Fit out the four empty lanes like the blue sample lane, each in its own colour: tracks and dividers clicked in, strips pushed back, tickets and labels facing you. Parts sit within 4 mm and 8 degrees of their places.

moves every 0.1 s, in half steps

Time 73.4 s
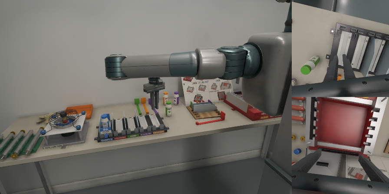C522 R682610570500600500402500482128e753529524 L506623502500600500414500449016e468537428

L661502544501442498500e531506640
L661504544501442498500e540506645
L661504544501444498500e552508649
L661504544501444498500e563510652
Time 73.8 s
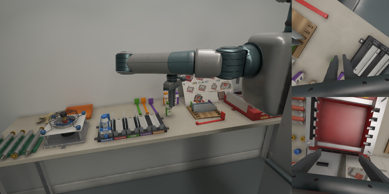C522 R682610570500600500402500482128e753529524 L537624511499600500440500420016e474538453

L659504543501444498500
L659504543501442498500
L659504543501442498500
L659502543500442500500
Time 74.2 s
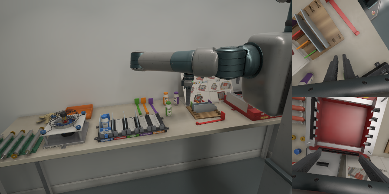C522 R682610570500600500402500482128e753529524 L562625518500600500467500406016e489541479

L658502545500444500500e617522626
L651502542501446498500e622514613
L637500537503450499500e614514593
L605500528503462499500
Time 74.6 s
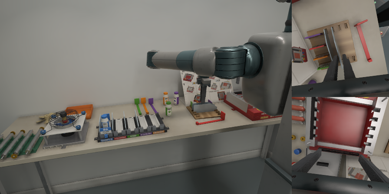C522 R683610570500600500402500482128e753529524 L591626527499600500503500400016e510544500

L571498516501474498500
L533500507
hold
hold
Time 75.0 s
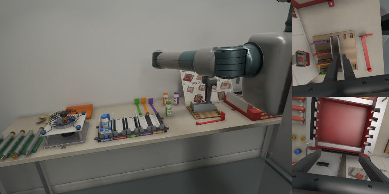C522 R683610570500600500402500482128e753529524 L598626528500600499511499401016e517545505

L499498497
hold
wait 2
L497500497
L495500496
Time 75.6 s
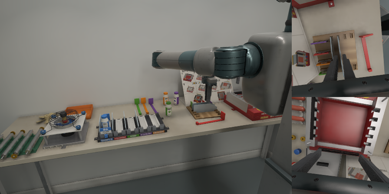C522 R683610570500600500402500482128e753529524 L598626528500600500511500401016e517545505

hold
hold
hold
L499512496
L498526495
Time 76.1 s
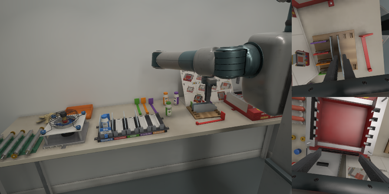C522 R683610570500600500402500482128e753529524 L597627528500600500511500401016e517546504

L498542495
L499548497502498501500
L499546497
L499538497
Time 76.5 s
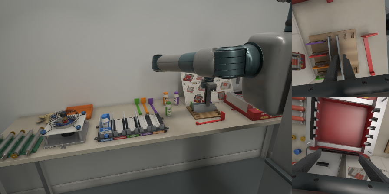C522 R683610570500600500402500482128e753529524 L597635528500600500511500401016e518551504

L499522497
hold
hold
hold
